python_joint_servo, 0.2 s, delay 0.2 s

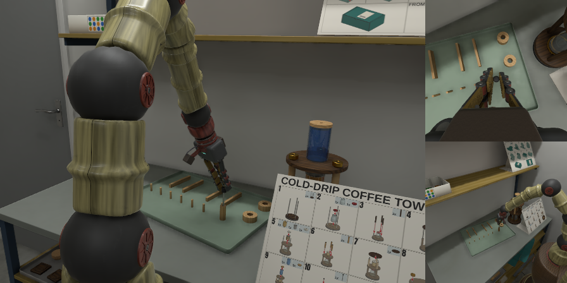R joints 1 10 28 100 -37 26 70, 646 -83 954, 33 -27 -90, -64 -77 0, 15. Torso joints 182. Base. Camera -361 -225 1397, 94 17 -28, 19 -98 2
arm.servo_j([0.016, 0.177, 0.485, 1.741, -0.647, 0.462, 1.222])
arm.gripper.move(0.015)
torso.move(0.182)
base.move(0.000, 0.000, 0.000)

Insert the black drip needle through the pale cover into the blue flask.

arm.servo_j([0.016, 0.135, 0.421, 1.750, -0.547, 0.542, 1.109])
arm.gripper.move(0.008)
